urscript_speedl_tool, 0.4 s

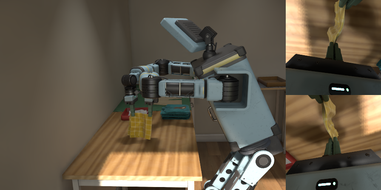R -86 481 1608, 5 100 -4, -27 -3 -96, 3. L 16 479 1578, -7 100 2, 26 0 96, 3. Base. Camera 1430, -1 22 98, 100 6 0

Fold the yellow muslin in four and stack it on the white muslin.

speedl(in_tool([-0.017, -0.005, -0.038, -0.10, -0.01, 0.58]), a=5) # right
rq_move(250) # right
speedl(in_tool([0.031, -0.063, -0.033, 0.00, 0.01, 0.57]), a=5) # left
rq_move(249) # left
set_base([0.000, 0.000, 0.000])
